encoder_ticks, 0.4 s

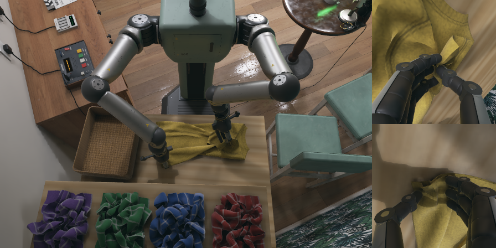R joints 103 26 -124 97 -62 8 -46, 533 -162 759, -1 -1 -100, -91 -42 1, 38, tips 0 -29 145, 23 27 146, 0 27 147, -23 29 146. L joints 109 14 -126 131 -75 -21 53, 435 146 792, 37 20 -91, 79 43 42, 2, tips 0 13 145, 23 3 145, 0 -7 148, -23 3 145. Torso joints 631. Base. Camera 852 -10 2008, -38 -3 -93, -2 100 -3
3219,2349,641,3153,1346,2144,1528,38,0,-29,145,23,27,146,0,27,147,-23,29,146,3290,2205,619,3536,1199,1812,2648,2,0,13,145,23,3,145,0,-7,148,-23,3,145,631,0,0,2048

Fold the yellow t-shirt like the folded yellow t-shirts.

3219,2356,640,3164,1347,2134,1532,24,0,-21,145,23,19,146,0,19,147,-23,22,146,3290,2205,619,3536,1199,1813,2648,0,0,4,141,23,3,145,0,4,144,-23,5,145,631,0,0,2048
